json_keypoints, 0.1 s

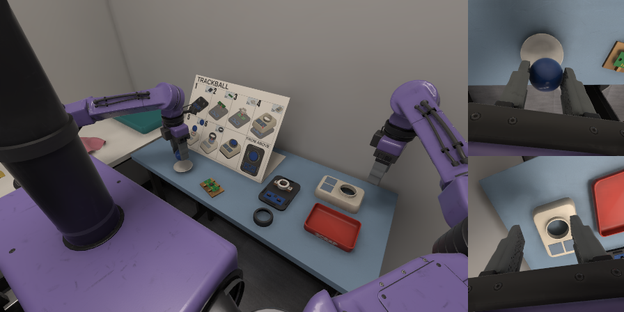R 610 -306 933, 0 0 -100, -98 19 0, 62. L 422 284 879, 0 0 -100, -23 -97 0, 43. Base. Camera 15 -242 1348, 65 46 -61, 57 -82 -2
{"right": {"points": [610.1, -305.7, 1052.8, 650.7, -313.7, 932.9, 569.7, -298.4, 932.8]}, "left": {"points": [421.7, 284.0, 999.4, 414.4, 253.1, 879.5, 429.2, 314.2, 879.3]}, "base": [0.0, 0.0, 0.000]}

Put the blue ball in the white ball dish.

{"right": {"points": [610.1, -306.2, 1052.6, 650.8, -314.0, 932.7, 569.8, -298.9, 932.5]}, "left": {"points": [421.8, 287.1, 997.2, 414.9, 258.3, 877.2, 428.8, 316.2, 877.2]}, "base": [0.1, 0.0, 0.000]}
